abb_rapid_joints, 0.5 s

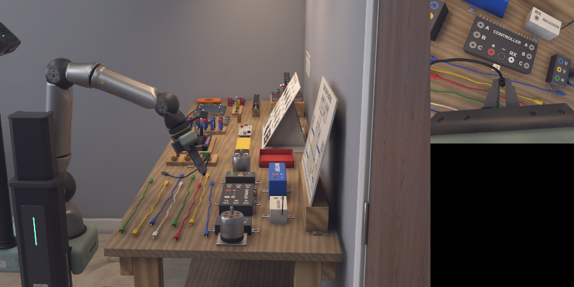R joints 74 1 -28 108 3 42 -39, -49 -494 117, -7 -47 -88, -89 -37 27, 10. Torso joints 329. Base. Camera -1801 -705 670, 96 9 -26, 9 -100 -2
MoveAbsJ [73.6,1.3,-27.5,108.5,2.6,42.3,-38.6], vmax, fine, tool0;
g_MoveTo 9.9;
Set_torso [329.4];
Set_base [0.0,0.0,0.0];

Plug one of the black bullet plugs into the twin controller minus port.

MoveAbsJ [77.3,6.2,-25.9,112.7,31.8,21.7,-41.5], vmax, fine, tool0;
g_MoveTo 0.0;
Set_base [-0.2,0.1,0.0];
